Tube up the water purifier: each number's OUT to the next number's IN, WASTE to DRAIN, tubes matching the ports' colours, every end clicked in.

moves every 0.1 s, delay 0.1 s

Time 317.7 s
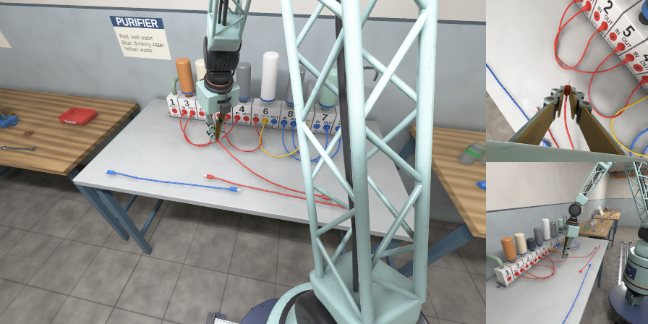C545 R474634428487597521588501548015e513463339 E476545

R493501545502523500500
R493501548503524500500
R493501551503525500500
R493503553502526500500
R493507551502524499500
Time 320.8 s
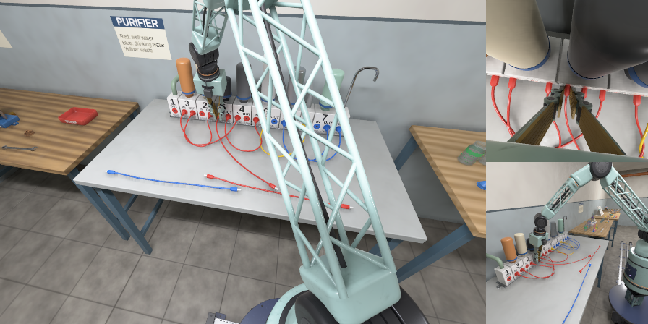C545 R471649483505597526598500480015e500494376 E476545

R500500502501500500500
R500500499
hold
R501500499500500500500
hold
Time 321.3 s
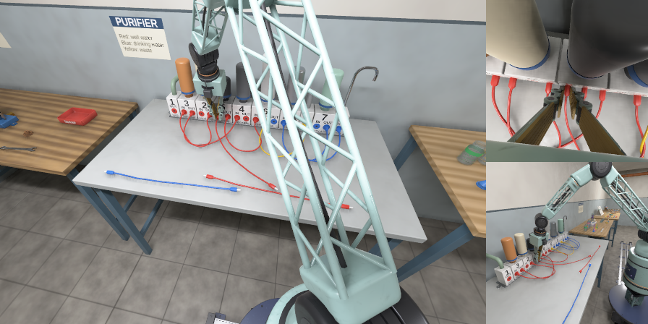C545 R471649483505596526598501480015e500494375 E476545

hold
R501500499500501499512
hold
hold
hold
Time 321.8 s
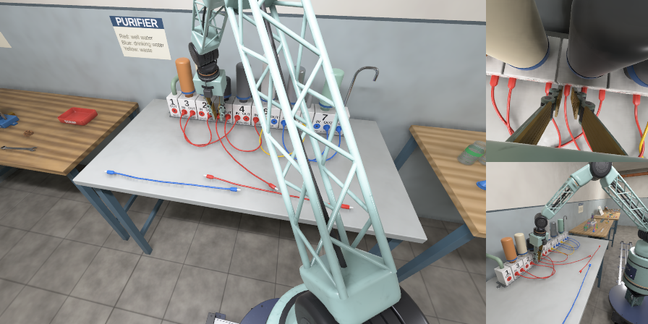C545 R471649483505596526598500480027e500494375 E476545

R499498499
R499490496
R499480492
R502471484500504500500
R507469475500510500500
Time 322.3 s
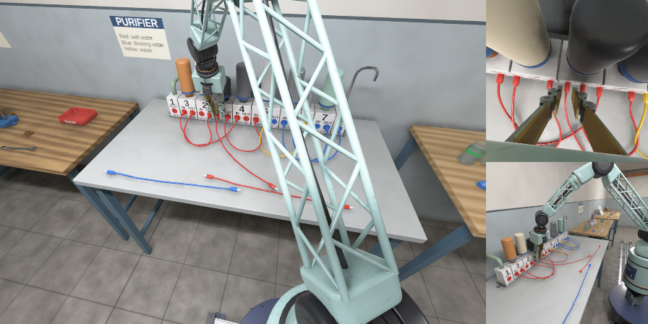C545 R471641479506596526597500477027e501488369 E476545

R515475465500517500500
R522484458499523500500
R526493456498526499500
R527497456498527499500
R527500456498528499500
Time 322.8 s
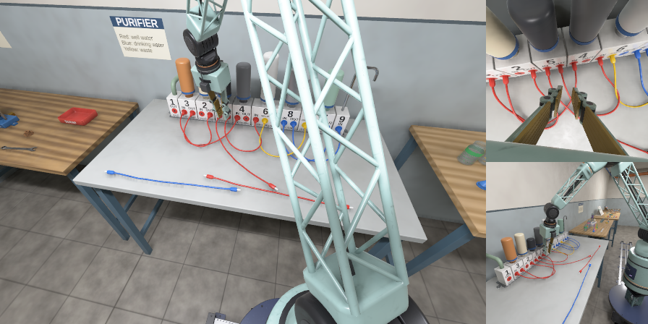C545 R482633457515596523580502440027e505475355 E476545

R528500455498528499500
R528501456497528499500
R528500456497528499500
R528500456498528499500
R528501456498528499500
